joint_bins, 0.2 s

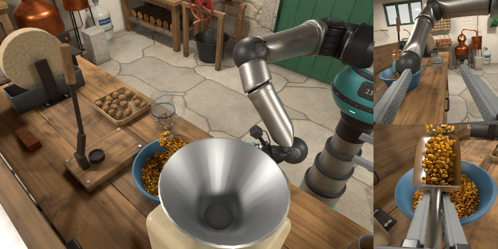R joints 97 23 -132 105 -139 106 156, 487 -249 143, 56 -75 -34, -82 -54 -18, 17. L joints -13 17 14 133 -69 79 -58, 258 48 240, 13 -99 7, -99 -13 1, 80. Torso joints 288. Camera 872 42 723, -54 -52 -67, -68 73 -1

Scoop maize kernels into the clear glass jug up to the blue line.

130 131 132 129 131 124 125 0 128 128 128 128 128 128 128 255 128
